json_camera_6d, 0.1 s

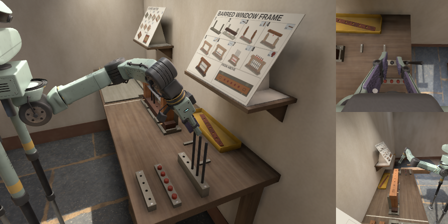R 95 58 710, 46 67 58, 39 44 -81, 22. Base. Camera 622, 0 -88 -48
{"arm": {"position": [0.095, 0.058, 0.710], "rotation": [0.798, -0.600, 0.057, 0.386, 0.436, -0.813], "gripper": 0.022}, "base": [0.000, 0.000, 0.000]}

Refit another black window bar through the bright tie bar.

{"arm": {"position": [0.095, 0.057, 0.709], "rotation": [0.798, -0.600, 0.057, 0.386, 0.436, -0.813], "gripper": 0.000}, "base": [0.000, 0.000, 0.000]}
